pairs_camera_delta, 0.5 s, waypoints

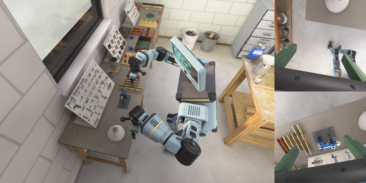R -21 -85 1243, -1 61 79, -28 76 -58, 110. L -3 247 982, -1 61 80, 28 -76 58, 110. Base. Camera 2079, 1 -61 -79

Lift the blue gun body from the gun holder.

R: position x=+0 y=+0 z=-1 | L: position x=+0 y=+1 z=+0 | base forward=+22 left=-50 turn_left=+3.9
